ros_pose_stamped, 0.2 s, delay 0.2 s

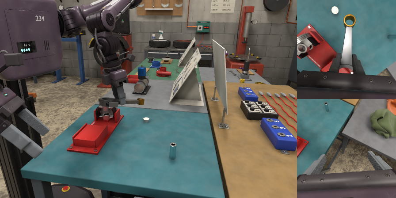R 462 -264 201, 50 35 -79, 72 -68 16, 110. L 414 111 152, 14 9 -98, 88 -47 8, 28. Base. Camera 838 -504 438, -42 84 -35, 89 45 1
right_pose: {position: {x: 0.4619, y: -0.2637, z: 0.2012}, orientation: {x: -0.858, y: -0.398, z: -0.320, w: 0.056}}
right_gripper: {position: 0.1100}
left_pose: {position: {x: 0.4143, y: 0.1106, z: 0.1519}, orientation: {x: -0.853, y: -0.515, z: -0.087, w: 0.003}}
left_gripper: {position: 0.0281}
base: {forward: 0.0000, left: 0.0000, turn_left: 0.000}

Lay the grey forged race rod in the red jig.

right_pose: {position: {x: 0.4618, y: -0.2636, z: 0.2013}, orientation: {x: -0.858, y: -0.398, z: -0.320, w: 0.055}}
left_pose: {position: {x: 0.3647, y: 0.0777, z: 0.1665}, orientation: {x: -0.720, y: -0.692, z: -0.052, w: 0.021}}
left_gripper: {position: 0.0121}
